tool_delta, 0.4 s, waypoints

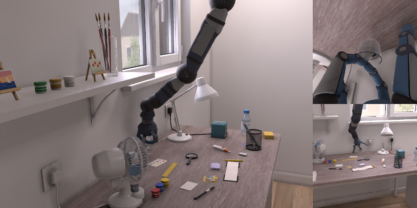R -63 546 1602, -4 90 43, -93 -19 30, 0, tips 0 -7 132, 104 0 138, 0 7 132, -104 0 138. Base. Camera 599, -1 20 98, 100 3 0

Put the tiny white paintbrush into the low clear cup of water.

R500500500500500500507t500494500i505500496m500506500r495500496 B500500500
